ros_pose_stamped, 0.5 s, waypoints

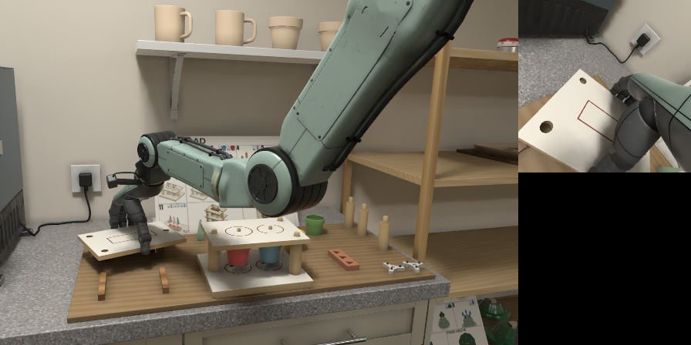R 667 -364 59, -1 -1 -100, 78 -62 0, 115, tips 20 -25 140, 27 139 139, 5 139 142, -17 140 136. Base. Camera 176 490 426, 21 -96 -20, -97 -22 4
pose: {position: {x: 0.6673, y: -0.3636, z: 0.0589}, orientation: {x: 0.901, y: 0.433, z: -0.004, w: 0.002}}
gripper: {position: 0.1152}
thumb: {thumb_x: 0.0199, thumb_y: -0.0250, thumb_z: 0.1399}
index: {index_x: 0.0274, index_y: 0.1394, index_z: 0.1392}
middle: {middle_x: 0.0054, middle_y: 0.1395, middle_z: 0.1416}
ring: {ring_x: -0.0165, ring_y: 0.1400, ring_z: 0.1361}
base: {forward: 0.0000, left: 0.0000, turn_left: 0.000}

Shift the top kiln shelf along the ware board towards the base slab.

pose: {position: {x: 0.6344, y: -0.3096, z: 0.0689}, orientation: {x: 0.726, y: 0.688, z: 0.001, w: 0.000}}
thumb: {thumb_x: 0.0190, thumb_y: -0.0069, thumb_z: 0.1459}
index: {index_x: 0.0273, index_y: 0.1286, index_z: 0.1433}
middle: {middle_x: 0.0054, middle_y: 0.1305, middle_z: 0.1436}
ring: {ring_x: -0.0156, ring_y: 0.1386, ring_z: 0.1363}
base: {forward: 0.0000, left: 0.0000, turn_left: -0.001}
